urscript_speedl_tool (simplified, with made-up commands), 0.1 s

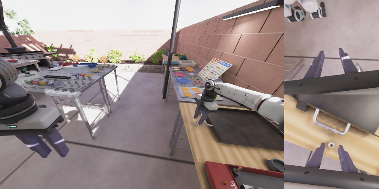R 373 475 450, 0 100 0, 11 0 -99, 43. L -279 316 162, 0 100 0, -100 0 -3, 47. Base. Camera 1381, 0 52 85, 100 0 0

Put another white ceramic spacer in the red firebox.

right: speedl(in_tool([0.002, 0.003, 0.087, 0.00, 0.00, 0.00]), a=5)
right: rq_move(170)
left: speedl(in_tool([0.000, 0.000, 0.000, 0.00, 0.00, 0.00]), a=5)
left: rq_move(162)
set_base([0.000, 0.000, 0.00])
